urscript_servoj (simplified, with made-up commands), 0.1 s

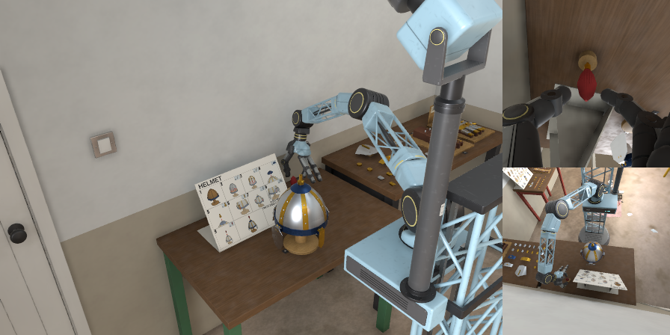R joints 27 70 25 55 -10 67 153, 891 -172 118, -8 29 -95, -97 -26 0, 44, tips 0 -35 176, 30 124 157, 0 32 178, -30 125 157. Torso joints 540. Base. Camera -531 1006 1200, 73 -48 -49, -57 -82 -6
servoj([0.4786, 1.2141, 0.4431, 0.9618, -0.1703, 1.1737, 2.6787])
rq_move(182)
set_thumb([0.000, -0.035, 0.176])
set_index([0.030, 0.124, 0.157])
set_middle([0.000, 0.032, 0.178])
set_ring([-0.030, 0.125, 0.157])
set_torso([0.540])
set_base([0.000, 0.000, 0.0000])

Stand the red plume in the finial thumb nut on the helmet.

servoj([0.4761, 1.2263, 0.4394, 0.9565, -0.1705, 1.1660, 2.6758])
rq_move(181)
set_thumb([0.000, -0.035, 0.175])
set_index([0.030, 0.124, 0.158])
set_middle([0.000, 0.033, 0.178])
set_ring([-0.030, 0.124, 0.158])
